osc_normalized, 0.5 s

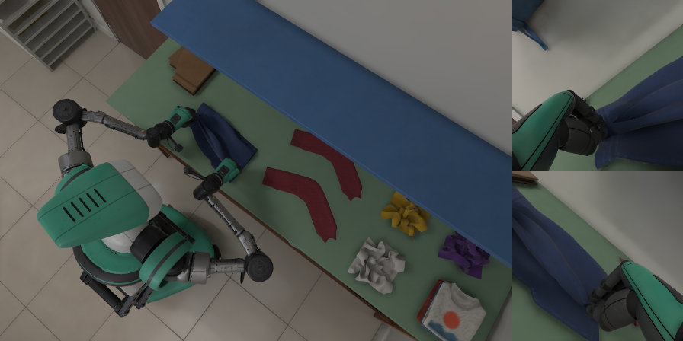R 529 -128 38, 26 0 -97, 97 1 26, 0, tips 16 32 124, 21 46 124, 4 45 124, -12 47 122, -28 49 110. L 608 142 33, 49 0 -87, -87 0 -49, 0, tips 19 -41 123, 22 -54 127, 5 -49 126, -12 -47 122, -27 -49 109. Base. Camera 325 -424 1219, 21 17 -96, 61 -79 0

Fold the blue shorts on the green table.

[0.066, 0.003, -0.022, 0.000, 0.000, 0.000, 1.00, 0.000, 0.000, 0.000, 0.000, 0.000, 0.000, 0.000, 0.000, 0.000, 0.000, 0.000, 0.000, 0.000, 0.000, 0.000, 0.006, 0.001, -0.001, -0.012, -0.008, -0.001, 1.00, 0.000, 0.000, 0.000, 0.000, 0.000, 0.000, 0.000, 0.000, 0.000, 0.000, 0.000, 0.000, 0.000, 0.000, 0.000, 0.000, 0.000, 0.000]
